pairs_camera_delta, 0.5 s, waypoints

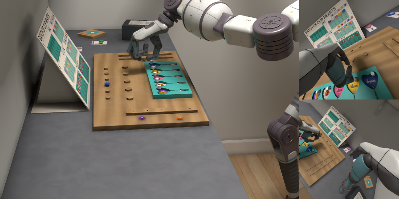R -11 -480 2154, 0 92 39, -88 19 -43, 119, tips 21 -14 152, 30 130 154, 6 130 155. L -25 -147 1917, -6 92 38, 97 -4 24, 7, tips 24 -37 133, 27 -73 136, 9 -55 81. Camera 696, 0 -92 -40

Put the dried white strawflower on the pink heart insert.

R: position x=+0 y=+0 z=+0 rotation rx=+0.1 ry=+0.0 rz=+0.0 | L: position x=+53 y=+44 z=-65 rotation rx=-0.2 ry=-5.8 rz=-2.7 grip=-7 thumb thumb_x=+0 thumb_y=-4 thumb_z=-1 index index_x=+1 index_y=+3 index_z=-2 middle middle_x=+0 middle_y=+0 middle_z=+0
